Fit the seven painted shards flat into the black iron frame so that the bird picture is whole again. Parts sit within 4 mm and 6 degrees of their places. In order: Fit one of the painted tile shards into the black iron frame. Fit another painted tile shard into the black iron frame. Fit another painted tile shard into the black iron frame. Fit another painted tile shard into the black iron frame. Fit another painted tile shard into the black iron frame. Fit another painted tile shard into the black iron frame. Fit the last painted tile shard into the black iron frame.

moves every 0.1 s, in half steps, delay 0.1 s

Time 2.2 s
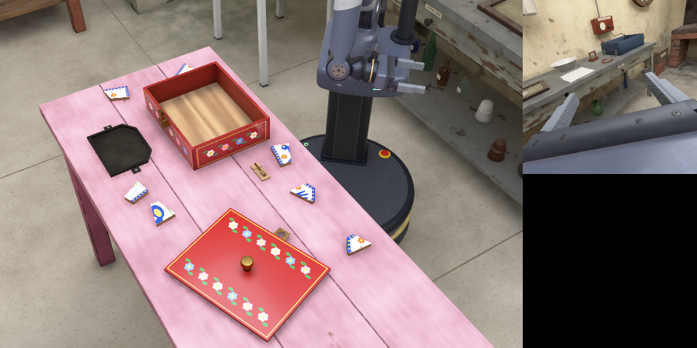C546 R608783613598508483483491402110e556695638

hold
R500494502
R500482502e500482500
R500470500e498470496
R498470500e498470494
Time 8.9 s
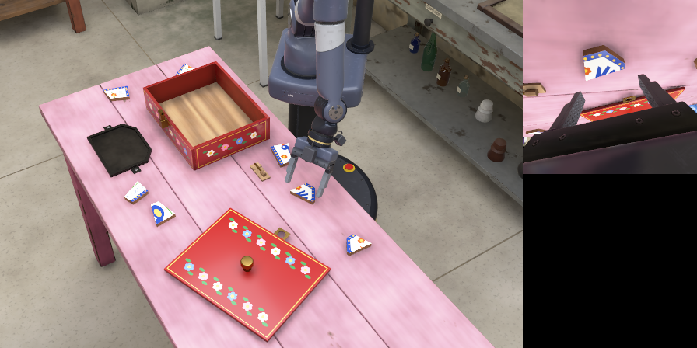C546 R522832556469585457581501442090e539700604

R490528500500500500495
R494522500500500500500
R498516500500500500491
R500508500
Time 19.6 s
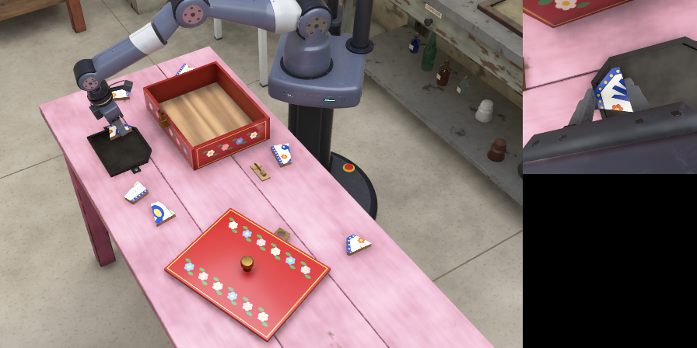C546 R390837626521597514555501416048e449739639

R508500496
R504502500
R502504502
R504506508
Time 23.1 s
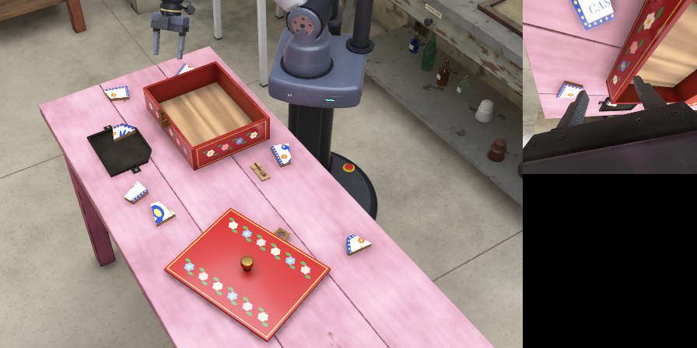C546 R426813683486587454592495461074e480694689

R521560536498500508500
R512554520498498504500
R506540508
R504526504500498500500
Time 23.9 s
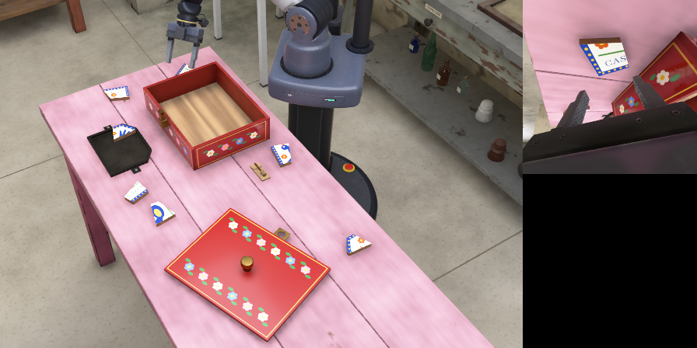C546 R431829692480585451593500463074e475704701

hold
hold
hold
R500500498
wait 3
R504502490
R506508482
R506514478500498498500
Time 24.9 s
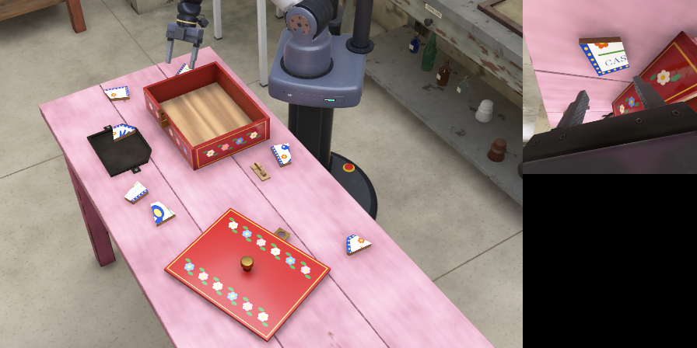C546 R432830691480585451593500463074e475704701

R506520480
R504526486
R502530492500500500495
R500526496
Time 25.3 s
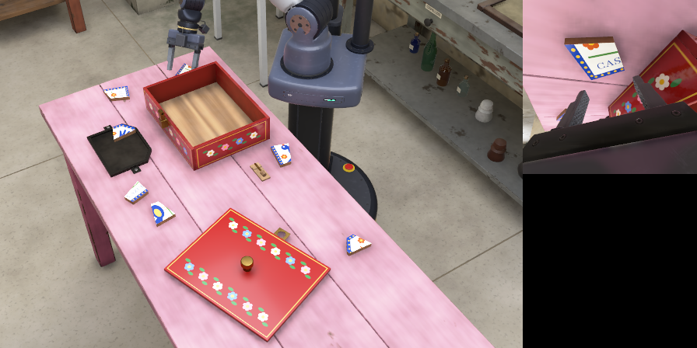C546 R433834688482585451593499464074e472706700

R500518498500500502493
R502512500
hold
hold
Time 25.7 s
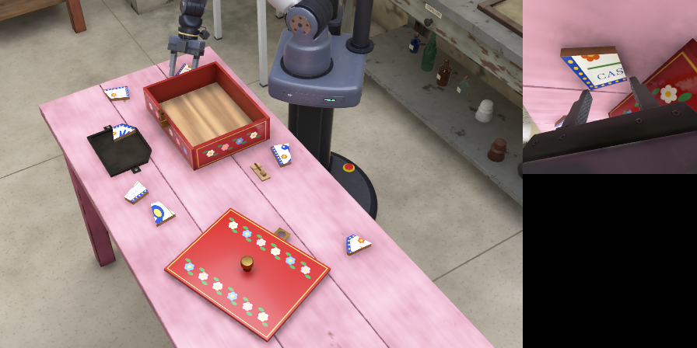C546 R433839687481585451593500464063e469710702

R500500498500500500460
R500500498500500500460
R500500498500500500490
R502500498500500500490
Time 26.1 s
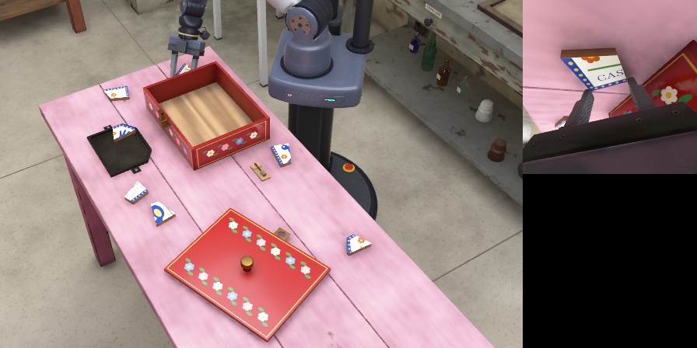C546 R433839688481585451593500464057e469710701

R502500498500500500490
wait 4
R500488498502500500500
R500472498504500502500
R500450498508504506500
R500432498512508506500
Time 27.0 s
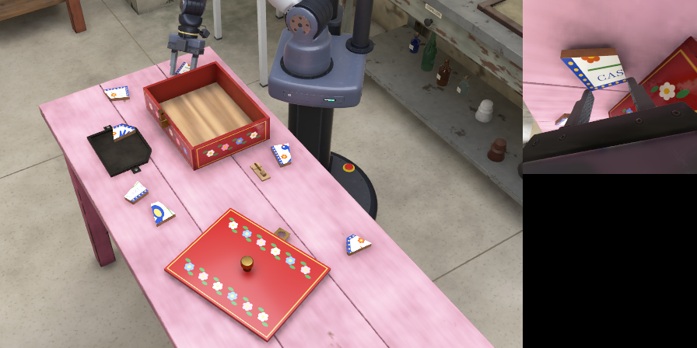C546 R433836687480585452593501464057e471707700

R498418492518512506500
R492410484520512510500
R477408468520512512500
R461416449518512514500
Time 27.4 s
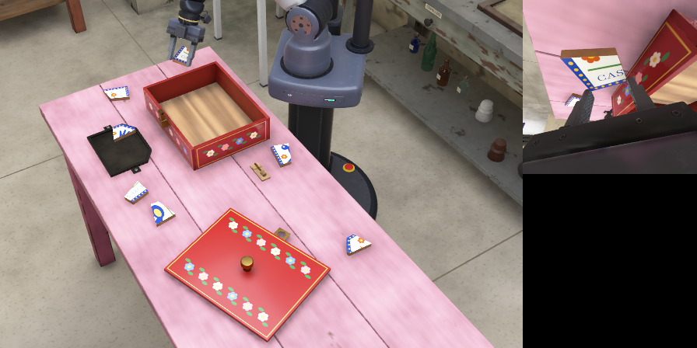C546 R432820686472589464590511458057e483692690

R449440431514510512500
R439464421508508510500
R429482413502510508500
R426494405498514506500
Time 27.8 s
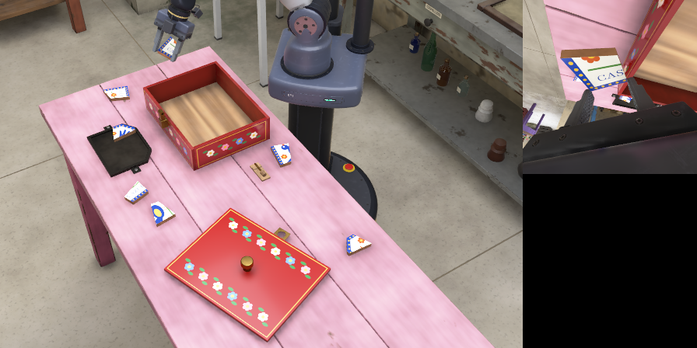C546 R419806670461589477584525452057e490686673

R422502401492518504500
R420510399488522504500
R418516395486524504500
R420520395484524504500
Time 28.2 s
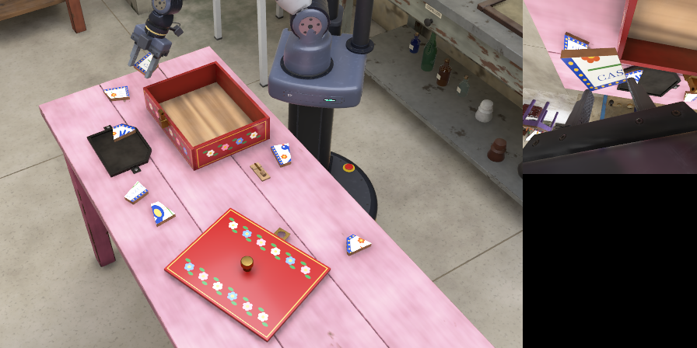C546 R403807652456587479577525441057e482690665

R420524397480524502500
R418530399478524500500
R424536405480520498500
R428542407482518496500
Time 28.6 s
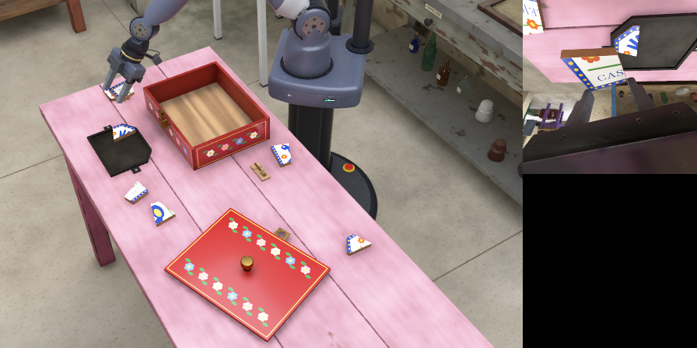C546 R385812630451584476564517425057e470700654

R439552425484514494500
R453560443486512492500
R473562466490510492500
R488558484494508490500
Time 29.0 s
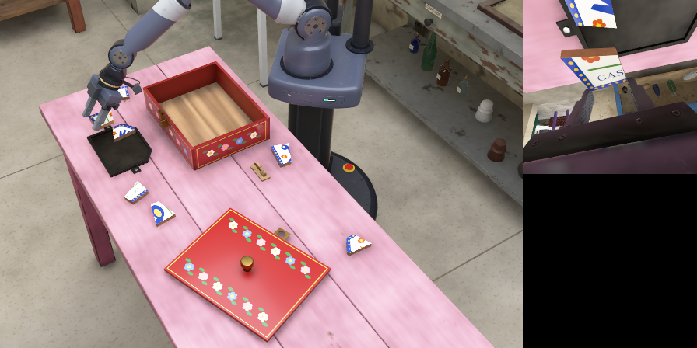C546 R371823613451583472556505417057e459715646

R496544498498506492500
R500530504
R502516502500502498500
R502508502
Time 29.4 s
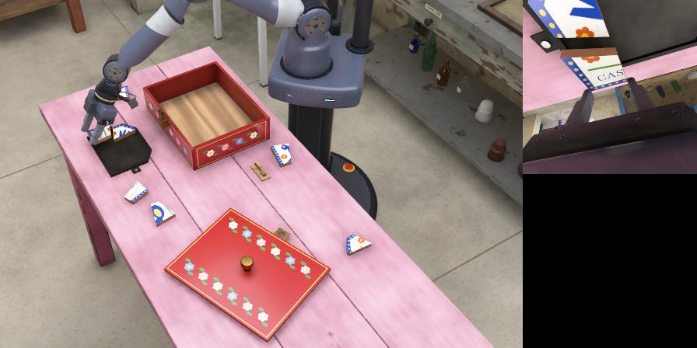C546 R370833611454584472552500415057e455724644

hold
hold
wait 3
R504496502
hold
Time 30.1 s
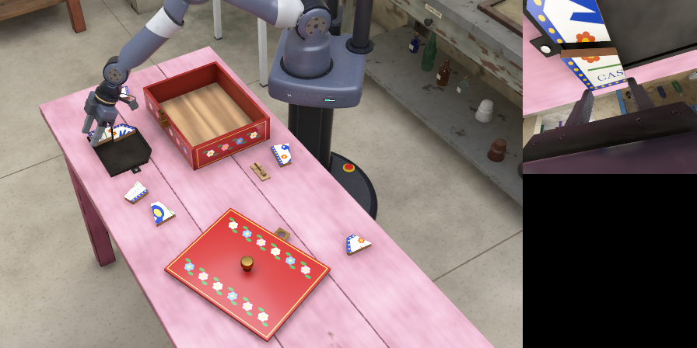C546 R370834611455585472552500414057e454725643

R502498502
hold
R502498502
hold
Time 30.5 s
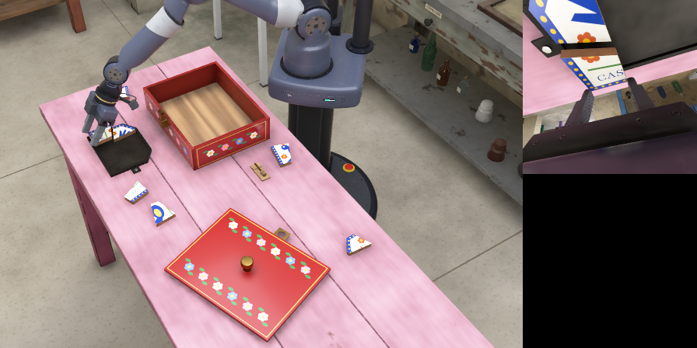C546 R370834611455585472552500414057e454724644

R500500502
R500504502500498500500
R500508502
R502508502
R506506502
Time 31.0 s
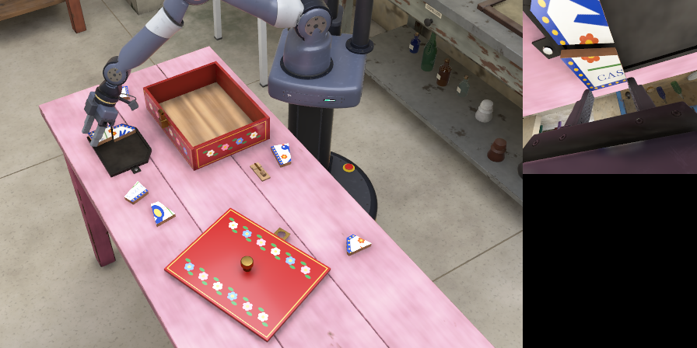C546 R369835611455585472552499415057e454725644

R510504502
R508504502
R504506500
R500506502
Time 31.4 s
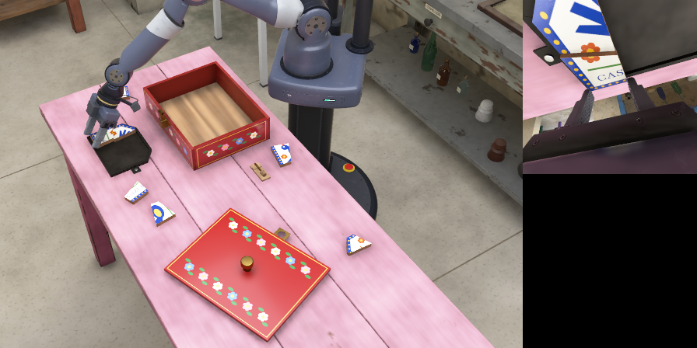C546 R371837612455585472552500415057e453726644

R498504502
R498502502
R500502502
R500500502
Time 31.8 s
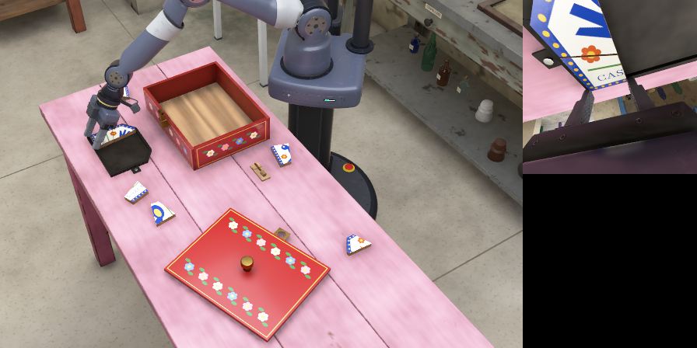C546 R370838612455585472552499415057e453727644

hold
hold
R500500502500500500514
R500500502500500500508
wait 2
